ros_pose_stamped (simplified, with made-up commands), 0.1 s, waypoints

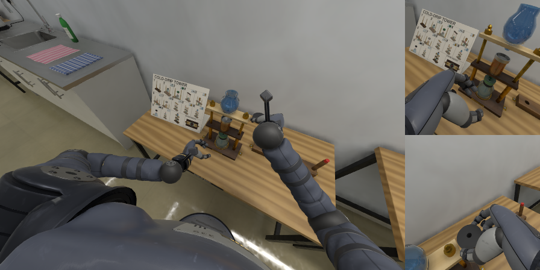R 566 -61 1049, 63 41 -66, 55 -84 0, 34, tips 15 12 125, 15 78 125, 6 45 63, -10 42 56, -22 42 51. L 420 121 911, 47 -61 -64, -79 -62 0, 37, tips 15 -21 124, 24 -73 126, 6 -73 125, -10 -40 66, -22 -39 59. Base. Camera 119 26 1452, 56 21 -80, 35 -94 0
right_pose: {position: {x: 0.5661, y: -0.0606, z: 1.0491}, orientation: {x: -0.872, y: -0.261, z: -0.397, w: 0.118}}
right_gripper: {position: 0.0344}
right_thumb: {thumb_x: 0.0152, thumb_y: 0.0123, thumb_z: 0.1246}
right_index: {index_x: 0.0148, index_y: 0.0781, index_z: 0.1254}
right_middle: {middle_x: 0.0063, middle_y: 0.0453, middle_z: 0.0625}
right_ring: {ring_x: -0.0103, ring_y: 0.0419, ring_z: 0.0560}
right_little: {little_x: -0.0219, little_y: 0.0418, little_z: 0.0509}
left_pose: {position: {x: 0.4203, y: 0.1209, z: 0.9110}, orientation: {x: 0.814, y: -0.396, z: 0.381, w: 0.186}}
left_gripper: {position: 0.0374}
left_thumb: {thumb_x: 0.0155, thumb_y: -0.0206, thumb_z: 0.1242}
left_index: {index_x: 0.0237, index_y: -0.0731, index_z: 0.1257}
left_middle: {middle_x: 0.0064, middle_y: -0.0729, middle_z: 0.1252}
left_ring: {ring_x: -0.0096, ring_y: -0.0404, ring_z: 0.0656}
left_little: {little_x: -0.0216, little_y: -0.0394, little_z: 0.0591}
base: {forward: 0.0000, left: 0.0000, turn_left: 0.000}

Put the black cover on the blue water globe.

right_pose: {position: {x: 0.5832, y: 0.0026, z: 1.1281}, orientation: {x: -0.848, y: -0.328, z: -0.389, w: 0.149}}
right_gripper: {position: 0.0201}
right_thumb: {thumb_x: 0.0163, thumb_y: 0.0280, thumb_z: 0.1231}
right_index: {index_x: 0.0161, index_y: 0.0631, index_z: 0.1224}
right_middle: {middle_x: 0.0064, middle_y: 0.0445, middle_z: 0.0630}
right_ring: {ring_x: -0.0105, ring_y: 0.0422, ring_z: 0.0559}
right_little: {little_x: -0.0213, little_y: 0.0410, little_z: 0.0515}
left_pose: {position: {x: 0.4208, y: 0.1211, z: 0.9115}, orientation: {x: 0.815, y: -0.399, z: 0.377, w: 0.186}}
left_gripper: {position: 0.0376}
left_thumb: {thumb_x: 0.0156, thumb_y: -0.0204, thumb_z: 0.1242}
left_index: {index_x: 0.0245, index_y: -0.0733, index_z: 0.1248}
left_middle: {middle_x: 0.0066, middle_y: -0.0732, middle_z: 0.1253}
left_ring: {ring_x: -0.0096, ring_y: -0.0400, ring_z: 0.0651}
left_little: {little_x: -0.0214, little_y: -0.0394, little_z: 0.0591}
base: {forward: -0.0002, left: 0.0000, turn_left: 0.000}
